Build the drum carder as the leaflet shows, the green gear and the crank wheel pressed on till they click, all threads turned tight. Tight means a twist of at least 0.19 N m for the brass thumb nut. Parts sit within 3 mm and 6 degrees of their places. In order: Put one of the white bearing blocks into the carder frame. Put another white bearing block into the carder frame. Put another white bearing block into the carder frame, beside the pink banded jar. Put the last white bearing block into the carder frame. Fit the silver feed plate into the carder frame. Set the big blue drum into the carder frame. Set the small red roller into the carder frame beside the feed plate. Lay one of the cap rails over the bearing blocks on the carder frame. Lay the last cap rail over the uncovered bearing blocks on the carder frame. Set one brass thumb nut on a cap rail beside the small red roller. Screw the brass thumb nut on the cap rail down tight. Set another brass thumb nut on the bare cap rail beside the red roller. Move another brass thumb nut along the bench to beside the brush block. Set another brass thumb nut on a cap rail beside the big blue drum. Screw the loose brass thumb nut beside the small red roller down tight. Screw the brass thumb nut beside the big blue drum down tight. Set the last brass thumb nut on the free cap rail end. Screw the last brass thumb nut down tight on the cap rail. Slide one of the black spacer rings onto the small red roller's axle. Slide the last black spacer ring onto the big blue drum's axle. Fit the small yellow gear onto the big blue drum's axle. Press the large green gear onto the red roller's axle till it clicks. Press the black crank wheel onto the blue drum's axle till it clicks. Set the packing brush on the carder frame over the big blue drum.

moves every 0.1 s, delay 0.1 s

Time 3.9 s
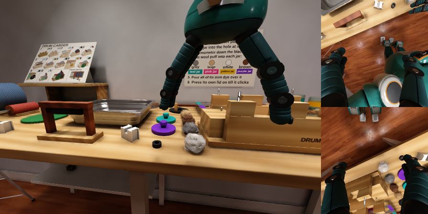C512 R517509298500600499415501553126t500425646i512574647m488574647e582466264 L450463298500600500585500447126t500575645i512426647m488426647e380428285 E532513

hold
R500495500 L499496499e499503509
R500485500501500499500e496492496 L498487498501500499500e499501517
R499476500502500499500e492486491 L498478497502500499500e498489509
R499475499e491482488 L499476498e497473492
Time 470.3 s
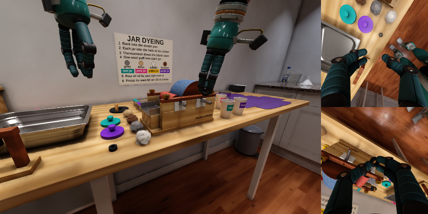C517 R531512338487595528452519414008t500487644i512513646m488511647e605466288 L453500327497600505577505436034t500526645i512475647m488475647e402453273 E491517

R498511498524484503500
R498511498525484502500
R498511498525485501500
R498512498526486500500
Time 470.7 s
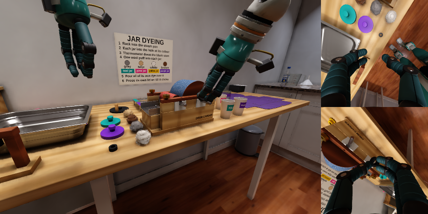C517 R530517338475579556472549418008t500487644i512513646m488511647e616470280 L452500327497600505577505436034t500526645i512475647m488475647e402453273 E491517

R498512499527487500500
R498512499527488499500
R498511499527489497500
R498511500528491496500
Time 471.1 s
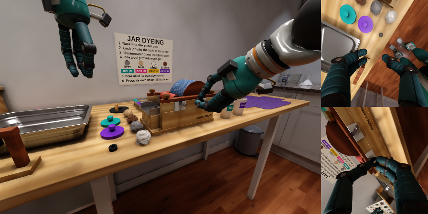C517 R529521338464553577487578439008t500487644i512513646m488511647e621479273 L452500327497600505577505436034t500526645i512475647m488475647e402453273 E491517

R497511501529492496500
R497511501529493496500
R497511502528495495500
R495509507526497496500
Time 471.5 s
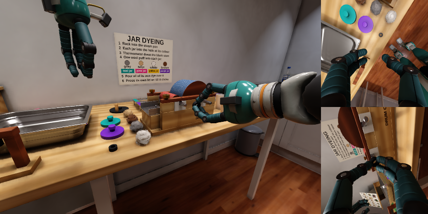C517 R527526338457518589499598480008t500487644i512513646m488511647e622496267 L452500327497600505577505436034t500526645i512475647m488475647e402453273 E491517

R492507512522498496500e490531497
R492505514513499497500e489518503
R493502513505499499500e491508506
R495500509
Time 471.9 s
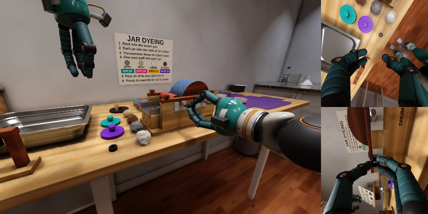C517 R524528343456505590502600496008t500487644i512513646m488511647e618505267 L452500327497600505577506436034t500526645i512475647m488475647e402453272 E491517

R498500504
hold
hold
hold
hold
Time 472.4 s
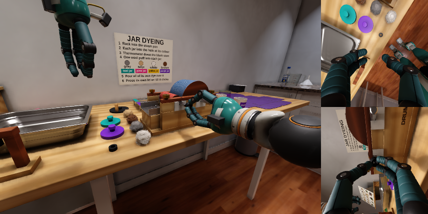C517 R524528344456505590502600496008t500487644i512513646m488511647e618505268 L452500327497600505577505436034t500526645i512475647m488475647e402453273 E491517

hold
R499499501497500499500
R499499501495499498500
R499499501494499497500
R499500500493499497500
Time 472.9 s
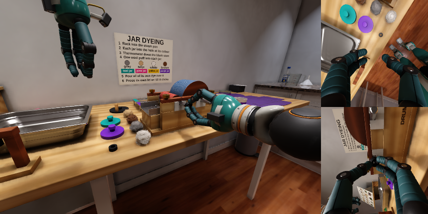C517 R523527345455513589505599489008t500487644i512513646m488511647e618502270 L452500327497600505577505436034t500526645i512475647m488475647e402453273 E491517

R499499500493499497500
R499499500493499497500
R499499501493499498500
R499499501493499498500
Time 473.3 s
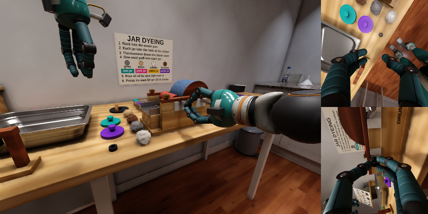C517 R523527345455523586509597478008t500487644i512513646m488511647e619495272 L452500327497600505577505436034t500526645i512475647m488475647e402453273 E491517

R499499501493499497500
R499499500493499497500
R500499500494499497500
R499499501494499497500
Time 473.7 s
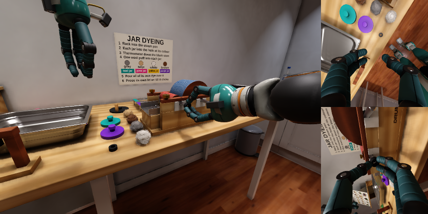C517 R523527345455533583514594469008t500487644i512513646m488511647e618489274 L453500327497600505577505436034t500526645i512475647m488475647e402453273 E491517

R499499501493499497500
R499499501493499497500
hold
R500499500
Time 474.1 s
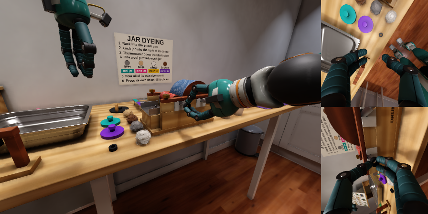C517 R522527345455541579517591463008t500487644i512513646m488511647e618484276 L453500327497600505577505436034t500526645i512475647m488475647e402453273 E491517

hold
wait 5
R500499499
R499499501
R499499503
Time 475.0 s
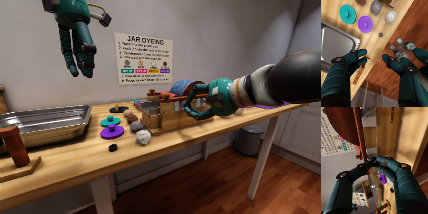C517 R522527345455541579517591463008t500487644i512513646m488511647e618484277 L453500327497600505577505436034t500526645i512475647m488475647e402453273 E491517

R498500504
R498500504
hold
hold
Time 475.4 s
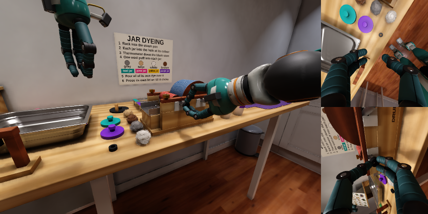C517 R522527346455541579517591463008t500487644i512513646m488511647e617484277 L452500327497600505577505436034t500526645i512475647m488475647e402453273 E491517

hold
R496500509
R492500516
R492500514
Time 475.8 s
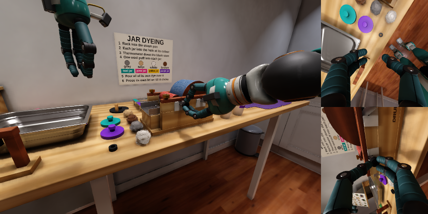C517 R521527349455541580517591463008t500487644i512513646m488511647e615484279 L452499327497600505577506436034t500526645i512475647m488475647e402453273 E491517

R496501508
R499500503
hold
hold
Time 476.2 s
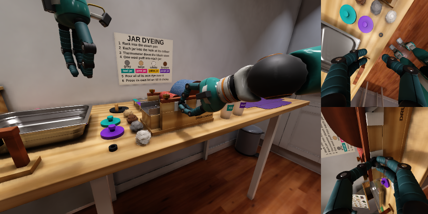C517 R519527352455541579517591463008t500487644i512513646m488511647e614485280 L452500327497600505577506436034t500526645i512475647m488475647e402453273 E491517

hold
L485502487
L470504474500499500500
L463505468499498499500
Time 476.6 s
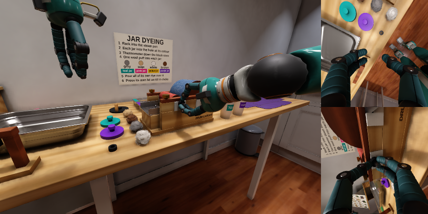C517 R519527352455541579517591463008t500487644i512513646m488511647e613485280 L446500322497600505577506437034t500526645i512475647m488475647e394453268 E491517

L464505468499498499500
L464505469499498500500
L465504470
L464505469499499500500
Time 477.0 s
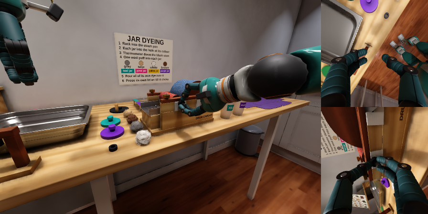C517 R519527352455541579517591463008t500487644i512513646m488511647e614485280 L429503307498600505579505439034t500526645i512475647m488475647e380454254 E491517

L464505469499498499500
L465505469
L465504469499499500500
L465504469499498500500
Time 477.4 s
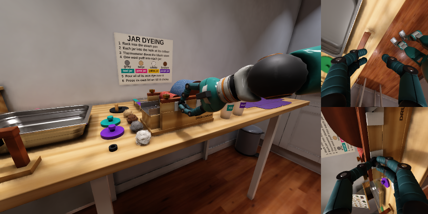C517 R519527352455541579517591463008t500487644i512513646m488511647e614485280 L413505294498600504580504441034t500526645i512475647m488475647e369454236 E491517

L467505472
L479503482499499500500
hold
hold
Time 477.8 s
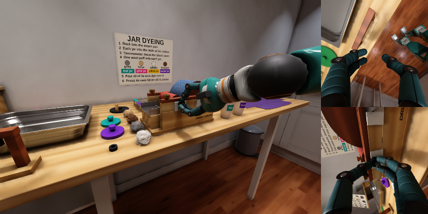C517 R519527352455541579517591463008t500487644i512513646m488511647e614485280 L406506287499600503581503442034t500526645i512475647m488475647e365453224 E491517

hold
R500500500 L500500500
hold
Rt500505498i500495497m500494497
Rt500497500i500502499m500502499
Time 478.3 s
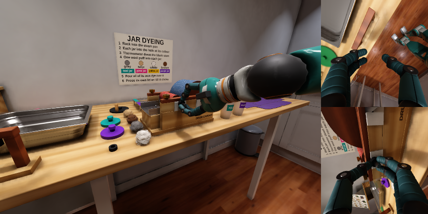C517 R519527352455541579517591463008t500487644i512513646m488511647e614485280 L406506288498600503581503442034t500526645i512475647m488475647e365453224 E491517

Rt500489502i500510500m500511500
R500500500500500501500t500487502i500513501m500514500
Rt500488502m500513501
Rt500494500m500508500
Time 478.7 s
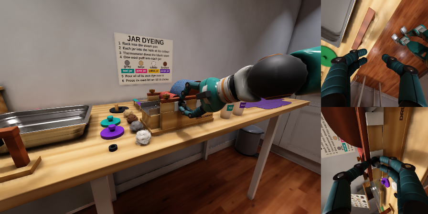C517 R519527352455540579516591463033t500474646i512525647m488524647e614485280 L406506288498600503581503442034t500526645i512475647m488475647e365453224 E491517

R503497495m500503500
R508493485i500501500
R508489479498497499500
R504487477495491498500
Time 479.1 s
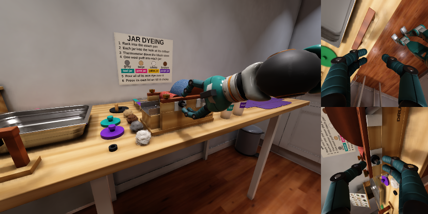C517 R521524347454541578517591462036t500473645i512526647m488526647e617482277 L406506288498600503581503442034t500526645i512475647m488475647e365453224 E491517

R495487480491485496500
R485488484488480495500
R480489490487481495500
R480491494489485494500
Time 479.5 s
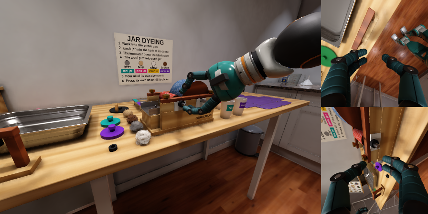C517 R516520339440555557533583455036t500473645i512526647m488526647e617465277 L406506288498600503581503442034t500526645i512475647m488475647e365453224 E491517

R481493496490487494500
R481495496490488494500
R476495497490489492500
R468495497488490489500e464485522
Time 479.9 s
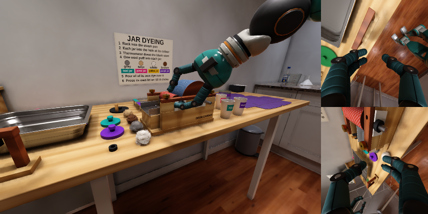C517 R507517338437568537549572451036t500473645i512526647m488526647e606450284 L406506288498600503581503442034t500526645i512475647m488475647e365453224 E491517

R462496495485492486500
R456498492483497484500
R452498491483504482500
R452500491484513482500e424483518
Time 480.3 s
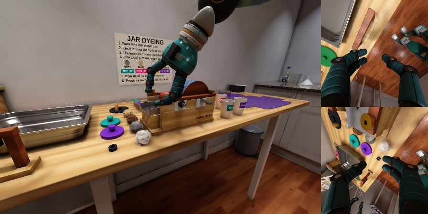C517 R490517335454587516565545439036t500473645i512526647m488526647e583447295 L406506288498600503581503442034t500526645i512475647m488475647e365453224 E491517

R456503493486520483500e423484510 Le501496499
R461505494488525484500e426490503
R464506494488528486500e430498498
R468508495489530488500e436505495
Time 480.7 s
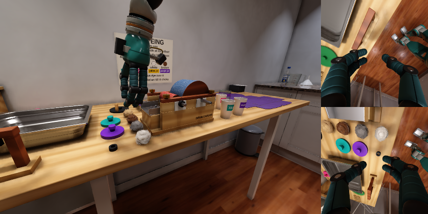C517 R473518332480598508546517413036t500473645i512526647m488526647e551443298 L406505288498600503581503442034t500526645i512475647m488475647e366451224 E491517

R473512496490531489500e443512493
R477516497490530490500e449519492
R481521499491528492500e456526492
R489534500493522495500e469531495
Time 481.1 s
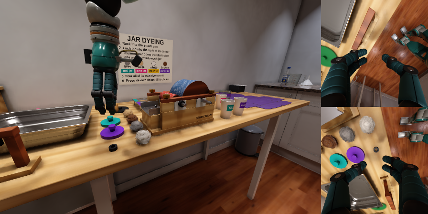C517 R463525330497600498505498400036t500473645i512526647m488526647e528451295 L406506288498600503581503442034t500526645i512475647m488475647e366451224 E491517

R495540501496515497500e481531497
R499534501498508498500e490524499
R500522501e496514501
R500510501e500505501
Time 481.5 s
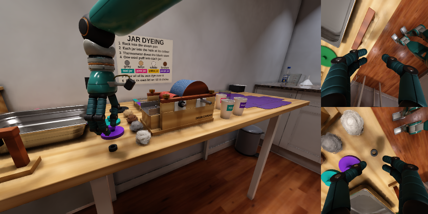C517 R462539330500600494490494401036t500473645i512526647m488526647e523461294 L406505288498600503581503442034t500526645i512475647m488475647e366451224 E491517

Re501501500
hold
hold
R500501501
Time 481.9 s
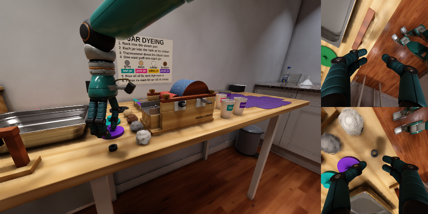C517 R462540330500600495490495401036t500473645i512526647m488526647e523462294 L406505288498600503581503442034t500526645i512475647m488475647e366451224 E491517

hold
hold
R500500499500502500500
R501500499500514500500
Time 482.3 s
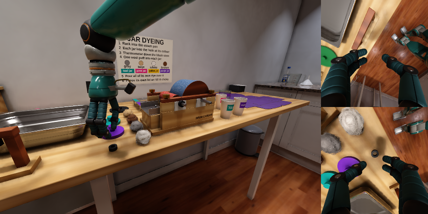C517 R462540330500600495489495401036t500473645i512526647m488526647e523462294 L406505288498600503581503442034t500526645i512475647m488475647e366451224 E491517

R501500500500527500500
R501500500500534501500e504492501
R500500499500535501500
R500499499499535500500
